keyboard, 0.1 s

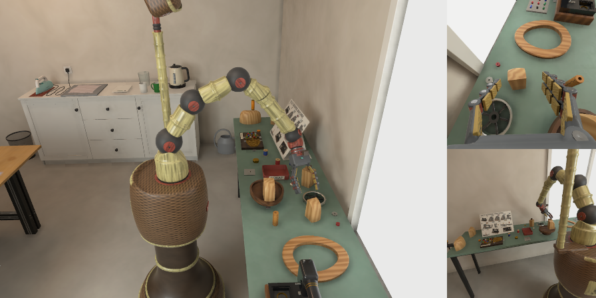R 384 935 1289, 19 75 -63, -95 -1 -30, 92. Base. Camera 1083, -1 48 88, 100 3 0

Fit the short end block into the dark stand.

> d2 f2 s1 q2
